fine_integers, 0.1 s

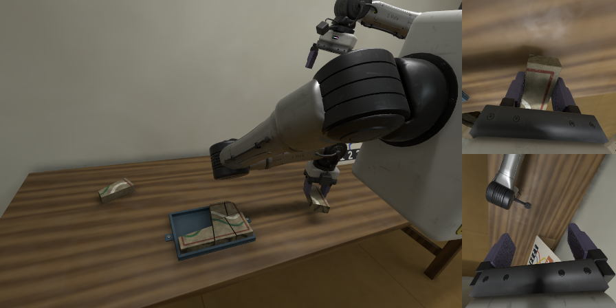R 444 23 467, 2 15 -99, 79 60 11, 94. L 322 11 82, 0 0 -100, -23 -97 0, 49. Base. Camera -229 476 536, 85 -23 -47, -20 -97 10
44447,2321,46677,-13608,-27656,-2262,9400,32221,1147,8240,31189,-3641,40,4852,0,0,0

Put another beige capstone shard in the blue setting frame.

44457,2324,46665,-13611,-27656,-2244,9400,31888,7300,8340,31468,600,-39,3886,2,-22,0
